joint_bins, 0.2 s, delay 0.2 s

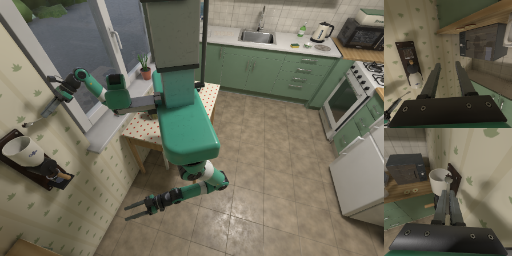R joints 15 77 77 -134 98 -20, 597 -177 630, 73 54 -42, 60 -80 0, 8. L joints 6 -38 136 5 -14 -5, 319 229 286, 99 8 -10, -8 100 0, 38. Torso joints 324. Base. Camera 72 537 1174, -15 -65 -75, -97 23 0

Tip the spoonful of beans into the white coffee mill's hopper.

128 128 127 128 128 128 0 125 128 128 115 128 141 120 128 132 136 130
